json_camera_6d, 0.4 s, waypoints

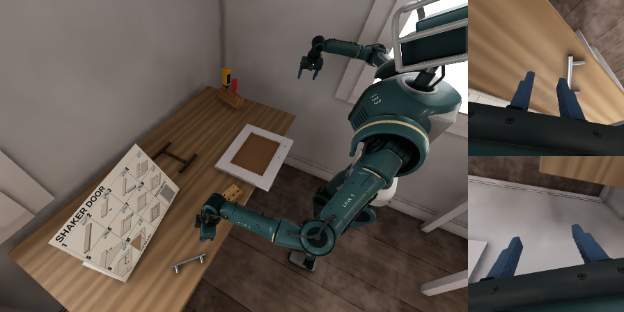R 422 -460 1294, 0 47 88, -99 -10 5, 75. L -117 293 837, -28 66 69, 4 73 -68, 34. Base. Camera 1719, 2 -66 -75
{"right": {"position": [0.422, -0.460, 1.294], "rotation": [-0.111, 0.878, -0.465, -0.994, -0.097, 0.054], "gripper": 0.075}, "left": {"position": [-0.117, 0.293, 0.837], "rotation": [0.958, 0.167, 0.234, 0.039, 0.730, -0.682], "gripper": 0.034}, "base": [0.000, 0.000, 0.000]}

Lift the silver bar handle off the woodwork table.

{"right": {"position": [0.422, -0.460, 1.294], "rotation": [-0.111, 0.878, -0.465, -0.994, -0.097, 0.055], "gripper": 0.075}, "left": {"position": [-0.171, 0.357, 0.808], "rotation": [0.884, -0.058, 0.464, 0.363, 0.711, -0.602], "gripper": 0.034}, "base": [0.000, 0.000, 0.000]}
